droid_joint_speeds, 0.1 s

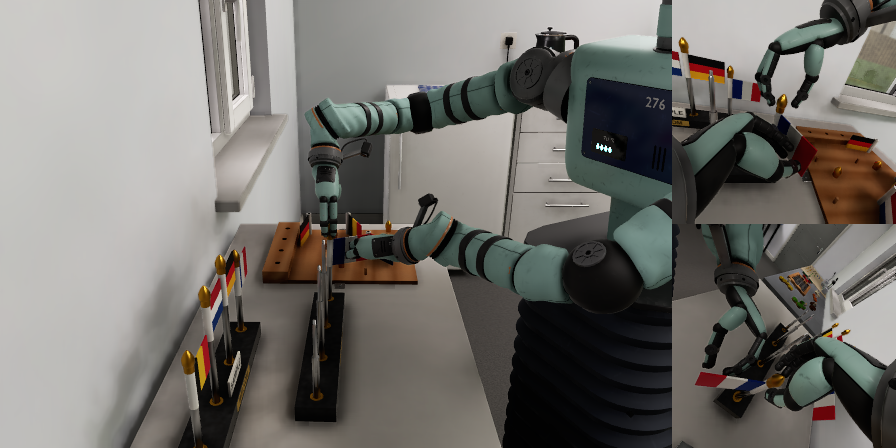R joints 25 68 -17 103 115 -80 -15, 452 -321 167, -1 -1 -100, 48 87 -1, 25, tips 12 21 104, 20 58 105, 5 59 105. L joints 63 -2 -78 72 13 -34 136, 391 -300 116, -20 -83 -53, -97 23 0, 13, tips 13 -26 105, 18 -52 105, 4 -52 105. Torso joints 273. Base. Camera 841 601 589, -37 -85 -38, -92 40 -1

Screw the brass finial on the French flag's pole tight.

[0.77, -0.27, -0.50, -0.87, 1.24, -1.54, -1.37, 0.68, 0.000, 0.000, 0.000, 0.000, 0.000, 0.000, 0.000, 0.000, 0.000, 0.00, 0.00, 0.00, 0.01, 0.00, -0.01, 0.00, 0.84, 0.000, 0.000, 0.000, 0.000, 0.000, 0.000, 0.000, 0.000, 0.000, 0.000, 0.000, 0.000, 0.00]
